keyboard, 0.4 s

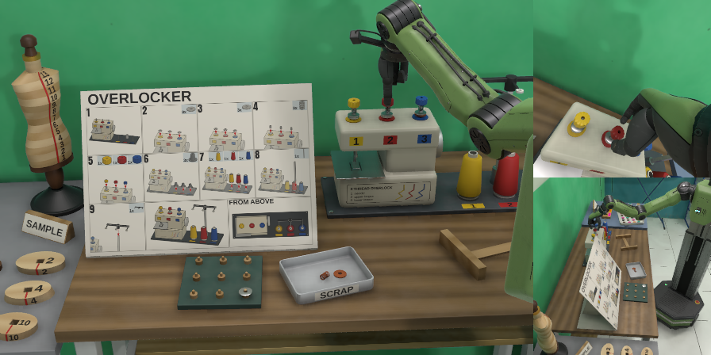R 241 604 1438, 0 100 0, 18 0 98, 21, tips 15 22 124, 15 72 126, 6 44 74, -10 40 66. Base. Camera 856, -1 48 87, 100 3 0

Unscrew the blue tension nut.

> d44 r21 w1 e9
